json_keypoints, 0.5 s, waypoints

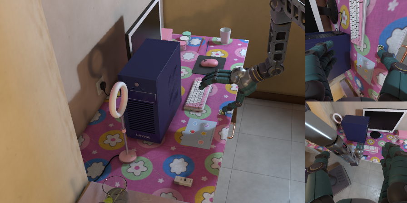R 599 -204 1374, 37 73 -57, 86 -50 -8, 202, tips 0 -119 232, 37 116 235, 0 116 235, -37 116 235. L 787 66 860, 54 55 -63, -45 -45 -78, 163, tips 0 99 231, 37 -93 234, 0 -93 234, -37 -93 234. Camera -458 996 2009, 73 -33 -61, -46 -89 -7
{"right": {"points": [554.3, -292.2, 1442.7, 502.8, -149.1, 1383.1, 694.6, -259.0, 1365.9], "thumb": [0.0, -119.1, 232.1], "index": [36.8, 116.4, 234.7], "middle": [0.0, 116.4, 234.7], "ring": [-36.8, 116.4, 234.7]}, "left": {"points": [721.7, -0.1, 935.9, 745.8, 25.5, 789.1, 827.9, 107.1, 931.1], "thumb": [0.0, 98.6, 231.5], "index": [36.8, -92.8, 234.5], "middle": [0.0, -92.8, 234.5], "ring": [-36.8, -93.3, 234.2]}}

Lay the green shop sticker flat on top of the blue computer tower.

{"right": {"points": [553.9, -292.2, 1442.5, 502.6, -149.0, 1382.9, 694.3, -259.0, 1365.8], "index": [36.8, 116.3, 234.7], "middle": [0.0, 116.3, 234.7]}, "left": {"points": [723.1, -0.1, 950.0, 745.0, 23.7, 803.7, 828.5, 105.7, 939.5], "thumb": [0.0, 94.9, 232.2], "index": [36.9, -92.6, 234.2], "middle": [0.0, -92.6, 234.2], "ring": [-36.9, -93.6, 234.2]}}
